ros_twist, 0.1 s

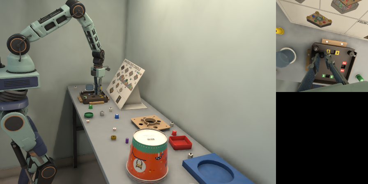R 520 53 42, 0 0 -100, 21 -98 0, 19. Base. Camera -146 -1307 543, 58 76 -31, 81 -59 7

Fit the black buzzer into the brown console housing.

twist: {linear: {x: 0.000, y: 0.000, z: 0.000}, angular: {x: 0.00, y: 0.00, z: 0.00}}
gripper: {position: 0.034}
cmd_vel: {linear: {x: 0.000, y: 0.000}, angular: {z: 0.00}}
